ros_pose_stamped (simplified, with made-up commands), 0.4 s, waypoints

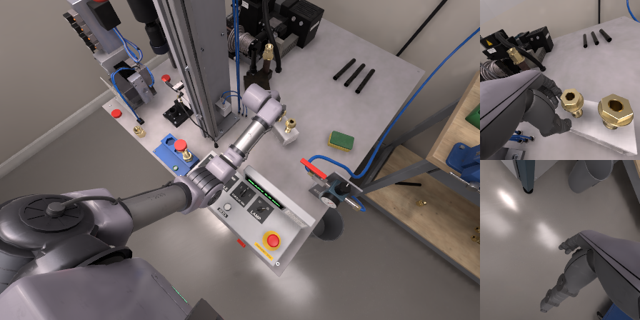R 7 -412 588, -67 -19 -72, 73 -5 -68, 96, tips 15 -12 123, 26 106 124, 5 106 125, -16 106 122, -40 102 103. L 671 240 950, 10 -24 -97, -92 -39 0, 39, tips 15 -20 124, 23 -74 125, 5 -74 125, -11 -40 66, -27 -38 60. Base. Head 40 68. Camera 204 37 1635, 29 24 -93, 64 -77 0
right_pose: {position: {x: 0.0073, y: -0.4124, z: 0.5885}, orientation: {x: -0.647, y: -0.663, z: 0.328, w: 0.187}}
right_gripper: {position: 0.0960}
right_thumb: {thumb_x: 0.0150, thumb_y: -0.0121, thumb_z: 0.1230}
right_index: {index_x: 0.0259, index_y: 0.1055, index_z: 0.1244}
right_middle: {middle_x: 0.0050, middle_y: 0.1064, middle_z: 0.1253}
right_ring: {ring_x: -0.0161, ring_y: 0.1063, ring_z: 0.1217}
right_little: {little_x: -0.0397, little_y: 0.1021, little_z: 0.1031}
left_pose: {position: {x: 0.6715, y: 0.2401, z: 0.9498}, orientation: {x: 0.827, y: -0.547, z: 0.110, w: 0.072}}
left_gripper: {position: 0.0393}
left_thumb: {thumb_x: 0.0152, thumb_y: -0.0196, thumb_z: 0.1241}
left_index: {index_x: 0.0229, index_y: -0.0739, index_z: 0.1253}
left_middle: {middle_x: 0.0050, middle_y: -0.0740, middle_z: 0.1252}
left_ring: {ring_x: -0.0113, ring_y: -0.0403, ring_z: 0.0663}
left_little: {little_x: -0.0270, little_y: -0.0376, little_z: 0.0598}
base: {forward: 0.0000, left: 0.0000, turn_left: 0.000}
head: {pan: 0.693, tilt: 1.190}

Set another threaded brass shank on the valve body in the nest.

right_pose: {position: {x: 0.0074, y: -0.4135, z: 0.5888}, orientation: {x: -0.647, y: -0.663, z: 0.328, w: 0.186}}
right_thumb: {thumb_x: 0.0150, thumb_y: -0.0120, thumb_z: 0.1231}
right_index: {index_x: 0.0259, index_y: 0.1054, index_z: 0.1244}
right_middle: {middle_x: 0.0050, middle_y: 0.1063, middle_z: 0.1253}
right_ring: {ring_x: -0.0161, ring_y: 0.1062, ring_z: 0.1218}
right_little: {little_x: -0.0397, little_y: 0.1020, little_z: 0.1032}
left_pose: {position: {x: 0.6795, y: 0.2149, z: 0.9343}, orientation: {x: 0.827, y: -0.547, z: 0.110, w: 0.072}}
left_gripper: {position: 0.0254}
left_thumb: {thumb_x: 0.0153, thumb_y: -0.0262, thumb_z: 0.1241}
left_index: {index_x: 0.0226, index_y: -0.0652, index_z: 0.1253}
left_middle: {middle_x: 0.0050, middle_y: -0.0653, middle_z: 0.1252}
left_ring: {ring_x: -0.0113, ring_y: -0.0403, ring_z: 0.0664}
head: {pan: 0.690, tilt: 1.189}
